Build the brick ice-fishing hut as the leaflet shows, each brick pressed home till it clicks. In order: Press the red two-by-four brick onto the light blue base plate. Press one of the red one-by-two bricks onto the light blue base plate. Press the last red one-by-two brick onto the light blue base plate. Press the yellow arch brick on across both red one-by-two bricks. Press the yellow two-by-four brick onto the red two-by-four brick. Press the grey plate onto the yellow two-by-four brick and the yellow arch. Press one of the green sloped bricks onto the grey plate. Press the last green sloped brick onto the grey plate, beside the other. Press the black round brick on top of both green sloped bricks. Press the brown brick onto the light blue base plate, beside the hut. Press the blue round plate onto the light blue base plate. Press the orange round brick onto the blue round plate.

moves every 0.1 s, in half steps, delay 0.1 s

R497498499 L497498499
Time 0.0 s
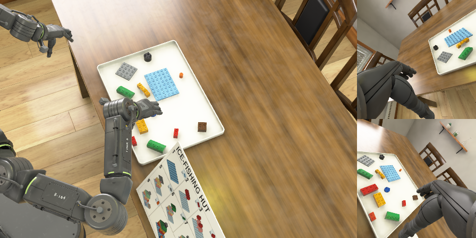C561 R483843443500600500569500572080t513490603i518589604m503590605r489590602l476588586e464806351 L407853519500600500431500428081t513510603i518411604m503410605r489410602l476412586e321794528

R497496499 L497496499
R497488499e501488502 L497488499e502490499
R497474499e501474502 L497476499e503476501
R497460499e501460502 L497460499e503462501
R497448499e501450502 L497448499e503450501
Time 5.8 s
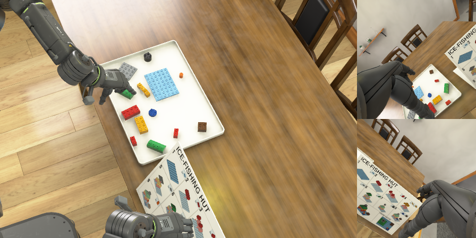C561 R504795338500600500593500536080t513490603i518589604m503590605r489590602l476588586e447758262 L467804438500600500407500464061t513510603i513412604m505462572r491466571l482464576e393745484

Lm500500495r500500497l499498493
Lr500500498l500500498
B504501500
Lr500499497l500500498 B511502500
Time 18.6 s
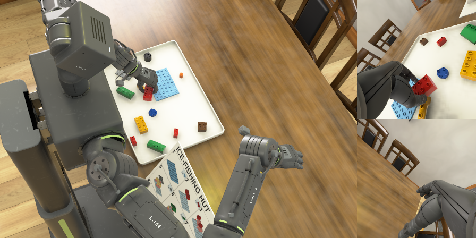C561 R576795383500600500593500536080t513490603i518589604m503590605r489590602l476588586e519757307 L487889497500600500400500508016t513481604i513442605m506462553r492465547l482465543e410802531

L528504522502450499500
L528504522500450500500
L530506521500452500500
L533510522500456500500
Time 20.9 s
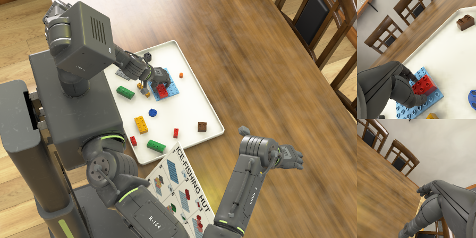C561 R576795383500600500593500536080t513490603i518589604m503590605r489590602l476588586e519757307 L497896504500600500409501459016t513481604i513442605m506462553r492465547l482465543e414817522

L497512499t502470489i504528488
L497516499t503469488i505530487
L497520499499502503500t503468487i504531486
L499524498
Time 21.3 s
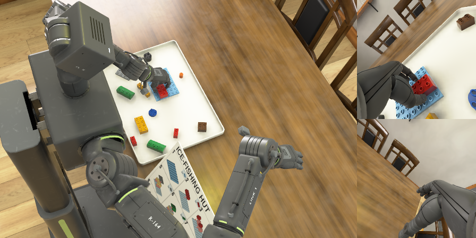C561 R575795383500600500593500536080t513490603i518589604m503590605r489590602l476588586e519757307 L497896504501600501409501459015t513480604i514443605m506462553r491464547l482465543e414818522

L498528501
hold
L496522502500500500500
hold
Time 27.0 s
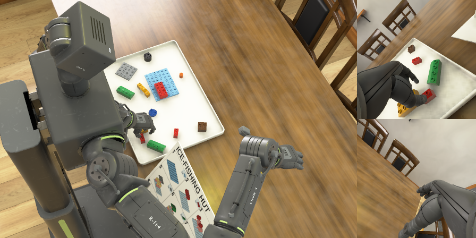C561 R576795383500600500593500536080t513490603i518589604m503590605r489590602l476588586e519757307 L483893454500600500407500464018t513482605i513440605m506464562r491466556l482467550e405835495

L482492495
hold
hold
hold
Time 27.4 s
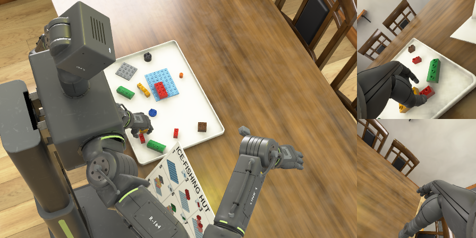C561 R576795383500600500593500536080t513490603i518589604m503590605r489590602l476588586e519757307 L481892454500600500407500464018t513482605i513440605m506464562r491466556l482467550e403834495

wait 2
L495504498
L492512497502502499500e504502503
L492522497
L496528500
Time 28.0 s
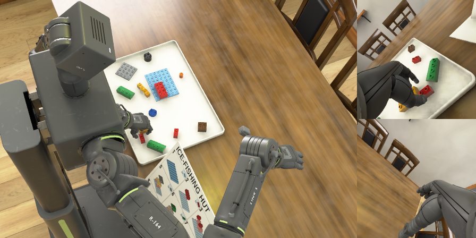C561 R576795383500600500593500536080t513490603i518589604m503590605r489590602l476588586e519757307 L481893453500600500406500465018t513482605i513440605m506464562r491466556l482467550e403834495

L498526501500502500500
L498520501
L498512501
hold
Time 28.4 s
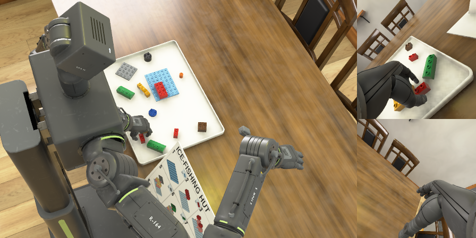C561 R576795383500600500593500536080t513490603i518589604m503590605r489590602l476588586e519757308 L481897453500600500406500466018t513482605i513440605m506464562r491466556l482467550e404835495

hold
hold
Lt500496500i500501501
L500500500t500494500i500503501
Lt500494500i500504500
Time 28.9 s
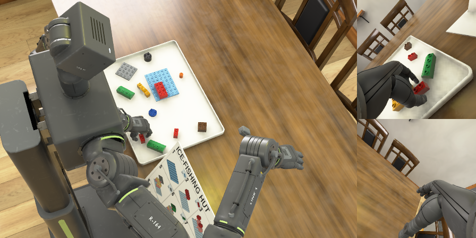C561 R576795383500600500593500536080t513490603i518589604m503590605r489590602l476588586e519758308 L481898453500600500406500466017t513481605i513440605m506464562r491466556l482467550e404835495

L501500502t500495500i500506500
L501500502t500496500i500506500
Lt500495500i500505500
L501498502t500495500i500507500
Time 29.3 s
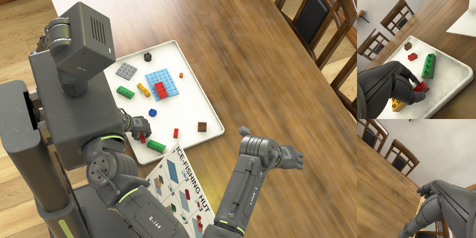C561 R576795383500600500593500536080t513490603i518589604m503590605r489590602l476588586e519758308 L481898453500600500406500466007t513474605i513445606m506464562r491466556l482467550e404835495

Lt500499499i500503499
L498486501t500495498i501507498m500500499r500500499l500500499
L499470503t501490496i502510496m500500497r500500497l501500498
L502440508t501487496i502512496
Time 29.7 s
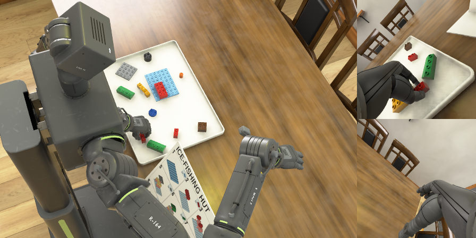C561 R576795383500600500593500536080t513490603i518589604m503590605r489590602l476588586e519758308 L481897453500600500406500466005t513474605i513449606m506464562r491466556l482467550e404835495

L506418517500504500500m500500497l501500498
L512412530500516500500m500500497r500500498l501500498e492478535
L519420540500528500500r500500498
L522438547500540500500m500500497r500500498l500500498
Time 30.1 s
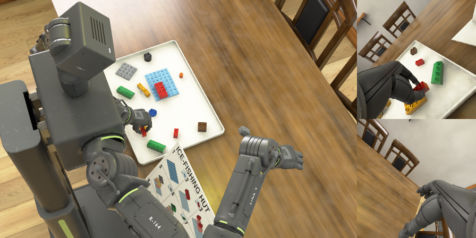C561 R576795383500600500593500536080t513490603i518589604m503590605r489590602l476588586e519758308 L482887456500600500405500468004t513472604i513449605m506463559r491466553l483467548e403833498

L523454549501546497500
L524468551500550500500m500500497r500500498l500500498
L525476552500550500500
L526482554500550500500
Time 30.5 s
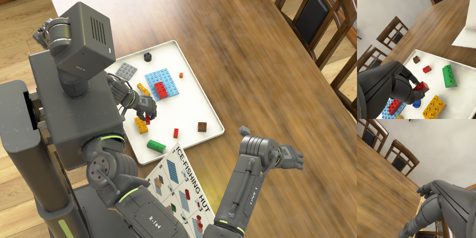C561 R576795383500600500593500536080t513490603i518589604m503590605r489590602l476588586e519758308 L487878463500600501400500492004t513472604i513449605m506463555r492466551l482467546e407825511

L527486556500548500500m500499498r500499498l500499498
L527490556500548500500
L528492558499548498500
L528492558499550498500
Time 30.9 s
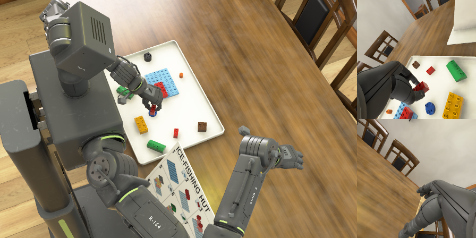C561 R576795383500600500593500536080t513490603i518589604m503590605r489590602l476588586e519758307 L491876472500600501402500520004t513472604i513449605m506462553r492466548l482466543e412815524

L526492559499550498500r500499499l500499500
L528492558500548500500
L528492558500548500500
L528494558500548500500
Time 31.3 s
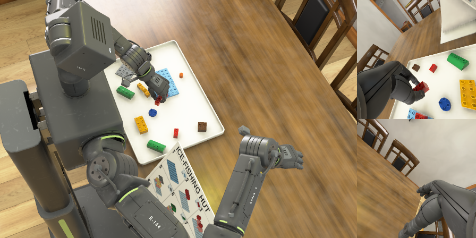C561 R576795383500600500593500536080t513490603i518589604m503590605r489590602l476588586e519758307 L496875481500600501411500546004t513472604i513449605m506462553r492465547l482465543e418804532

L528498558500548500500
L529504557499548498500
L529510555499550498500
L527516551499550498500
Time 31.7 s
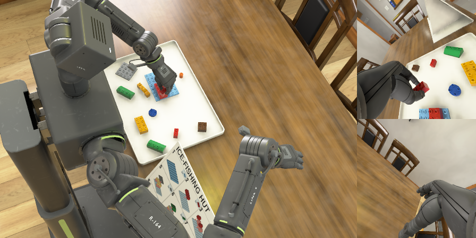C561 R576795383500600500593500536080t513490603i518589604m503590605r489590602l476588586e519758307 L501875490500600501427499568004t513472604i513449605m506462553r492465547l482465543e424799535

L526526545499550498500
L522540541499550498500
L519556535500546500500
L515568526500534500500
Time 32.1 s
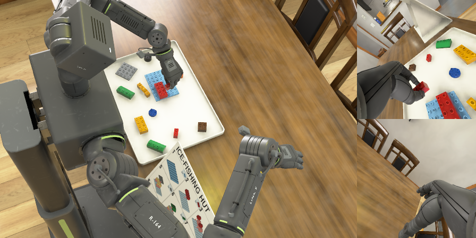C561 R576795383500600500593500536080t513490603i518589604m503590605r489590602l476588586e519758307 L505879498501600500448500585004t513472604i513449605m506462553r492464547l482465543e431802534

L509574518e542542476
L504560509
L500540504
L498522501
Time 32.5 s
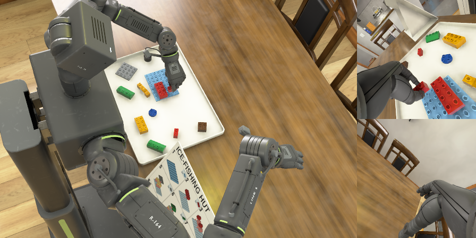C561 R576795383500600500593500536080t513490603i518589604m503590605r489590602l476588586e519758307 L508890502501600500461501592004t513472604i513449605m506462553r492464547l482465543e438809530

L497512499
hold
hold
hold
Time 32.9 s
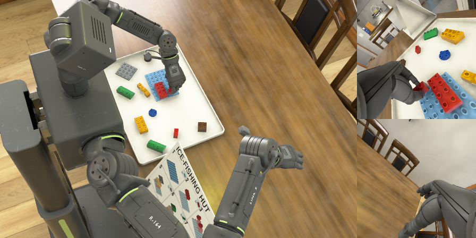C561 R576795383500600500593500536080t513490603i518589604m503590605r489590602l476588586e519758307 L508893502501600500461500592004t513472604i513449605m506462553r492464547l482465543e439810529

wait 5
L496500497
L494502496497500499500
L492504497
L490506498497498499500
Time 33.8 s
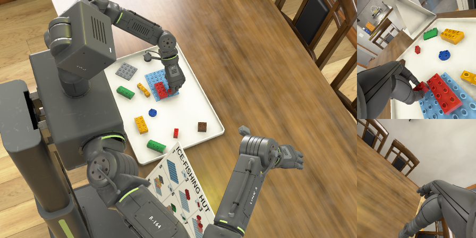C561 R576795383500600500593500536080t513490603i518589604m503590605r489590602l476588586e519758307 L507894502501600500461501592004t513472604i513449605m506462553r492464547l482465543e438810529

L493506499
L496506500
L497506499
L499508498
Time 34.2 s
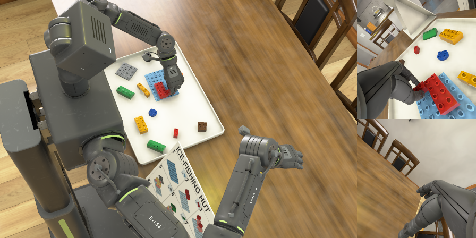C561 R576795383500600500593500536080t513490603i518589604m503590605r489590602l476588586e519758307 L507895502501600499461502592004t513472604i513449605m506462553r492464547l482465543e438811529

hold
hold
hold
hold
L498504501t503484495i503515495r500499500
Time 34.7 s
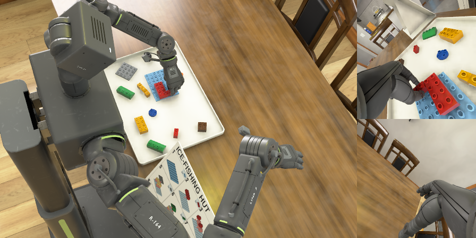C561 R576795383500600500593500536080t513490603i518589604m503590605r489590602l476588586e519758307 L507896502501600499461502592004t513472604i513449605m506462553r492464547l482465543e438812528

L498506501t503484494i503515494
L497510499t502484494i502516494
L497512499
hold
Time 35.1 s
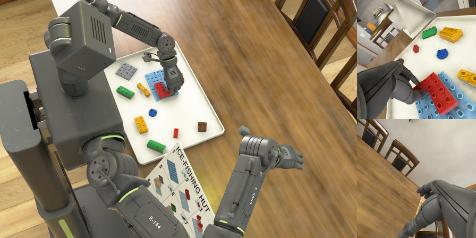C561 R576795383500600500593500536080t513490603i518589604m503590605r489590602l476588586e519758307 L507897502501600499460502592004t513472604i513449605m506462553r492464547l482465543e438812528

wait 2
L499502498t502488496i502512496
L499498498t501496499i501504499
Lt500501500i500499500
L497496499t500501500i500498500
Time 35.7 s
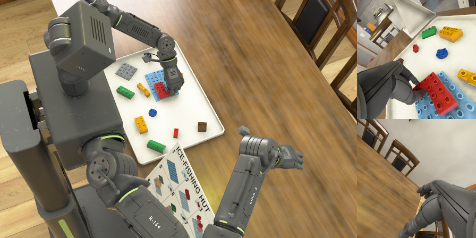C561 R576795383500600500593500536080t513490603i518589604m503590605r489590602l476588586e519758307 L507897502501600499461502592005t513473604i513449605m506462553r492464547l482465543e438812528

L497484499t500501500
L497470495t500502500i500498500
L502454477499494498500t500506500i500494500m500500501r500501501l500500501
L504446458500488500500m500500502l500501503
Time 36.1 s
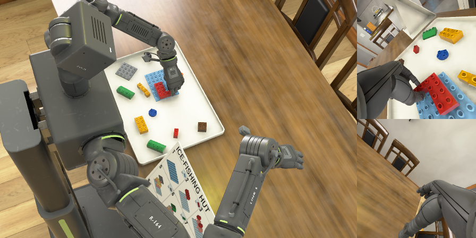C561 R576795383500600500593500536080t513490603i518589604m503590605r489590602l476588586e519758307 L507895501501600499461501592008t513475604i513447605m506462553r492464547l482465543e438811529

L505454446500474500500m500502506r500502503
L505468440500464500500m500501507r500501506l501502503
L506482439500456500500m499501506r500501505l501501503
L506490437500452500500m499500504
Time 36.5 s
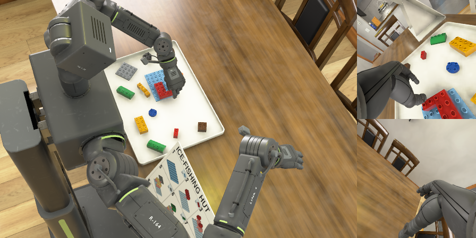C561 R576795383500600500593500536080t513490603i518589604m503590605r489590602l476588586e519758307 L508888494501600500450501587015t513480604i513441605m506464558r492466551l482466546e435808531

L506496437498450501500r500500502
L505500436497450499500l500500502
L507502435497450499500e490536478
L507502437499450498500r500500501
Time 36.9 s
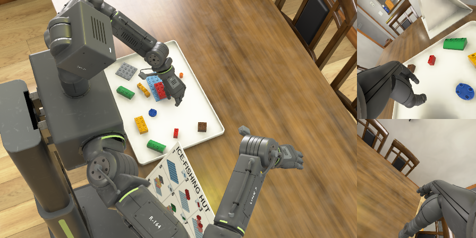C561 R576795383500600500593500536080t513490603i518589604m503590605r489590602l476588586e519758307 L508887484500600500429500570015t513480604i513441606m505464562r492466555l482467549e434809530

L508502438499450498500
L509504440499450498500
L507504441500448500500
L507506441500448500500
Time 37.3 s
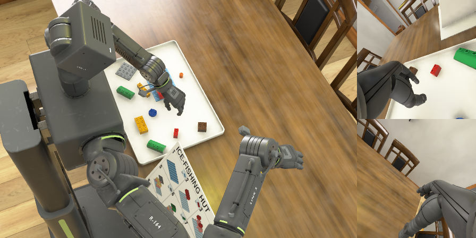C561 R576795383500600500593500536080t513490603i518589604m503590605r489590602l476588586e519758307 L510888474500600500413500549015t513480604i513441606m505464562r492466555l482467550e431818524

L507506441500448500500
L507506441502452499500
L506508448502464499500
L504510458502476499500
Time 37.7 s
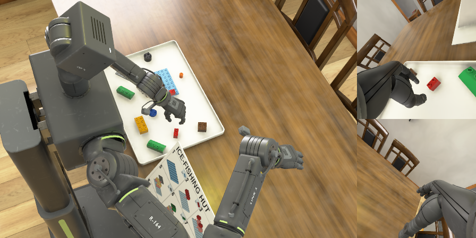C561 R576795383500600500593500536080t513490603i518589604m503590605r489590602l476588586e519758307 L511889464500600500403500523015t513480604i513441606m505464562r492466555l482467550e428830512

L501508475
hold
hold
hold
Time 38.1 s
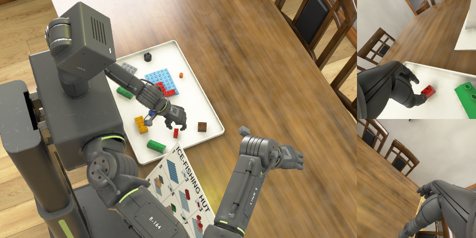C561 R576795383500600500593500536080t513490603i518589604m503590605r489590602l476588586e519758307 L512890459500600500401500512015t513480604i513441606m505464562r492466555l482467550e427835505

L497500499
hold
L497504499
L500512500
L500522500
L498534501
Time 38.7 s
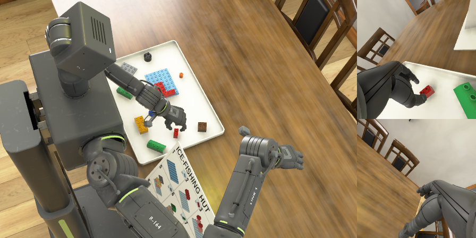C561 R576795383500600500593500536080t513490603i518589604m503590605r489590602l476588586e519758307 L511891459500600500401500512015t513480604i513441606m505464562r492466555l482467550e427835505

L498536501498500501500
L498530501
L498520501
hold
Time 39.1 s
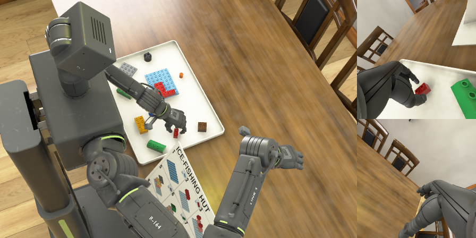C561 R576795383500600500593500536080t513490603i518589604m503590605r489590602l476588586e519758307 L512897459500600500401500512015t513480604i513441606m505464562r492466555l482467550e427836503

hold
hold
hold
Lt500498500i500503500
L496500500t500496500i500505500
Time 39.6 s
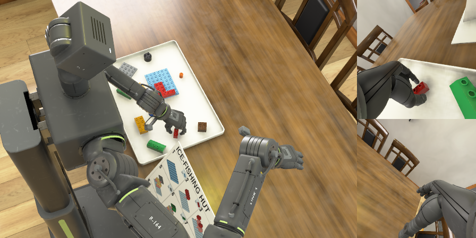C561 R576795383500600500593500536080t513490603i518589604m503590605r489590602l476588586e519758307 L512898459500600500401500512015t513480604i513441606m505464562r492466555l482467550e427837503

Li500505500
L494500501t500496500i500506500
Lt500497500i500506500
L495498503t500497500i500506500
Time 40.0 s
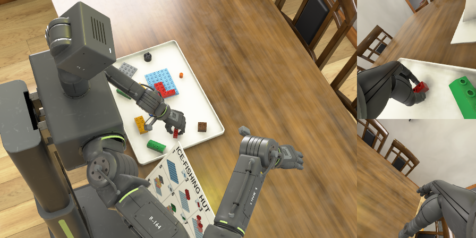C561 R576795383500600500593500536080t513490603i518589604m503590605r489590602l476588586e519758307 L511898459500600500401500512008t513476604i513447606m505464562r492466555l482467550e427837503

L495488504t499497500i500506500
L494478512t500498499i501504498
L492470535499510498500t500493498i501508497m500500499r500500498l500500499
L488466559499522498500t502488496i502511495m500500497l500500498
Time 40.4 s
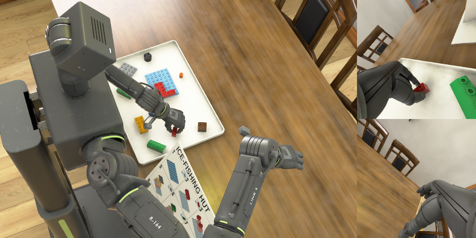C561 R576795383500600500593500536080t513490603i518589604m503590605r489590602l476588586e519758307 L511896460500600499401500512006t512476604i513451606m505464562r492466555l482467550e427836504

L486466573500534500500r500500497l501500498
L486468578500542500500t502487496i502511496m500500497l501500498
L486472578500546500500t501488497m500500497r500500498l501500498
L486474578500548500500r500500498l500500498
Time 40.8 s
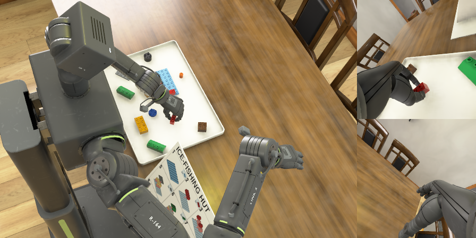C561 R576795383500600500593500536080t513490603i518589604m503590605r489590602l476588586e519758307 L509891471500600500405500531005t513474604i513451605m505464559r492466552l483467548e427827516

L484474578500548500500m500500497r500500498l500500498
L485474580500548500500
L486474582498548501500m500500498r499500498l500500498
L486474582498548501500m500500498r499500498
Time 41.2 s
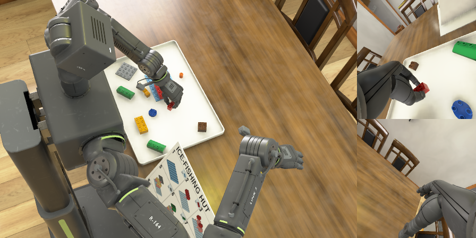C561 R576795383500600500593500536080t513490603i518589604m503590605r489590602l476588586e519758307 L507887483500600500417500556005t513474604i514451605m505463555r492466550l482467545e430812528

L488476581500548500500
L488478581500548500500
L487482579499548498500m500499499r500499499l500499499
L487488579497548499500
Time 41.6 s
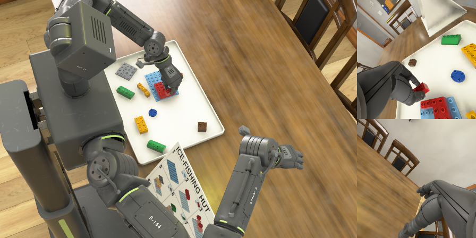C561 R576795383500600500593500536080t513490603i518589604m503590605r489590602l476588586e519758307 L505884497499600501434499576005t513474604i514451605m505463554r491466549l482467544e432802534

L488504577497548499500
L488524572497546499500
L491546555499534498500
L493558537499522498500r500499499l500499499
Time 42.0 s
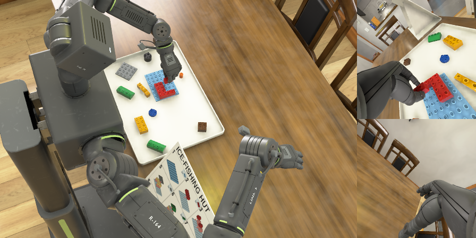C561 R576795383500600500593500536080t513490603i518589604m503590605r489590602l476588586e519758307 L504885509499600499456500590005t513474604i514451605m505462553r492465548l482466543e433801534

L493550519
L495536509
L497520504
L498512501
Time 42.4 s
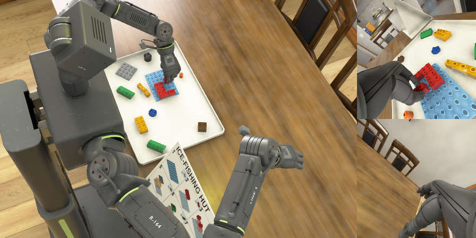C561 R576795383500600500593500536080t513490603i518589604m503590605r489590602l476588586e519758307 L503893513500600499462501593005t513474604i514451605m505462553r492465547l481465542e437807532

hold
hold
hold
L497500499
hold
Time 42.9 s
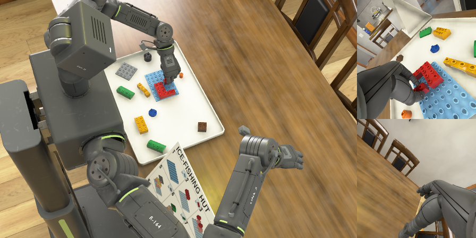C561 R576795383500600500593500536080t513490603i518589604m503590605r489590602l476588586e519758307 L503894513500600499462501593005t513474604i514451605m505462553r492465547l481465542e437808531

hold
L496498497501498502500e504492503
L494500496503496501500
L493500495503494501500
L490500494t502488496r500499500
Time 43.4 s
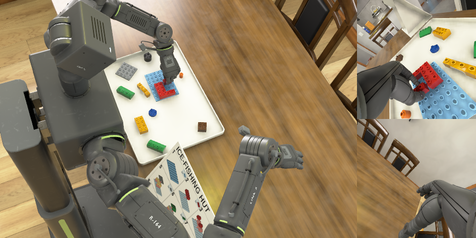C561 R576795383500600500593500536080t513490603i518589604m503590605r489590602l476588586e519757307 L503894513499600500461500592005t513474604i514451605m505462553r492465547l481465542e437807531

L494502496501496502500
L495504498
L497506499
L497506499
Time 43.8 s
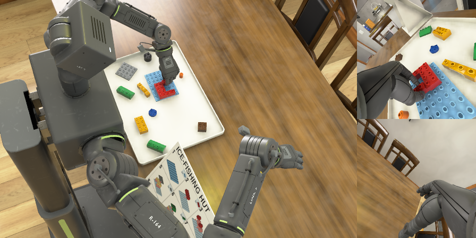C561 R576795383500600500593500536080t513490603i518589604m503590605r489590602l476588586e519757307 L502895512499600501459499591005t513474604i514451605m505462553r492464547l481465542e437807532

hold
hold
hold
L499504498t502485495i502514495
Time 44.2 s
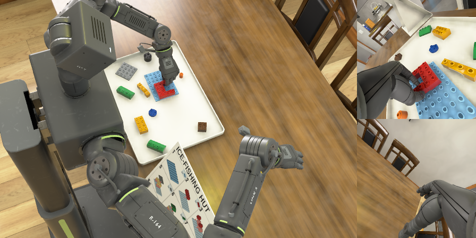C561 R576795383500600500593500536080t513490603i518589604m503590605r489590602l476588586e519757307 L502896512498600501459499591005t513474604i514451605m505462553r492464547l481465542e437807531

L499508498t502484495i502515495
L497510499i502515494
L497512499
hold
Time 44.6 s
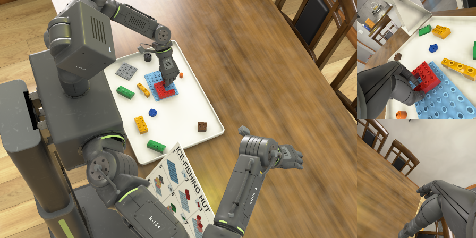C561 R575795383500600500593500536080t513490603i518589604m503590605r489590602l476588586e519757307 L502896512499600501459499591004t513473604i513451605m505462553r492464547l481465542e437807531

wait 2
L497502499t502488496i502511496
L497498499t501496499i501504499
Lt500501500i500499500
L498496501t500501500i500499500
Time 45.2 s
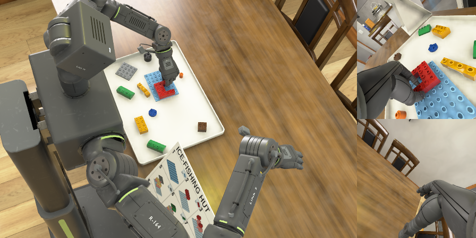C561 R576795383500600500593500536080t513490603i518589604m503590605r489590602l476588586e519757307 L502897512499600501459499591005t513474604i513451605m505462553r492464547l481465542e437808531

L495488507t500502500i499498500
L488478512500498500500t500502500i499498500
L470460516500492500500t500505500i499493500m500500501r500501501l500500501
L451446514500486500500t500511500i500488500m500501504r500500503l501502502
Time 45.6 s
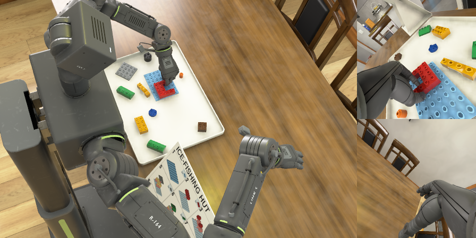C561 R576795383500600500593500536080t513490603i518589604m503590605r489590602l476588586e519757307 L501895513498600501459499591009t513477604i513448605m505462553r492464547l481465542e436807531

L426442489501474497500t500515500i500484500m500501503r500501504l500501503
L409448462501466497500t500518500i500482500m500501506l501502503
L406474443499464498500t500518500i500482500m500500505r500502504l500501504
L417500442497466499500t500514500i500486500m500500505r500501504
